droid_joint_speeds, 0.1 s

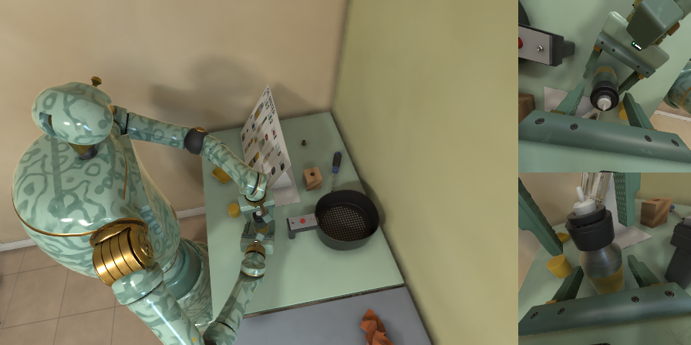R joints 14 49 -49 103 -57 16 -98, 417 -122 48, 50 81 -31, 85 -52 1, 80. L joints 65 -13 -73 71 96 -125 -164, 415 -127 123, 1 0 -100, -97 23 -1, 70. Torso joints 344. Base. Camera 276 -597 1071, 19 55 -82, 90 -42 -8

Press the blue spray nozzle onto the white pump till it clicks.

[0.00, 0.00, 0.00, 0.00, 0.00, 0.00, 0.00, 0.27, 0.00, 0.00, 0.00, 0.00, 0.00, 0.00, 0.00, 0.37, 0.000, 0.000, 0.000, 0.00]
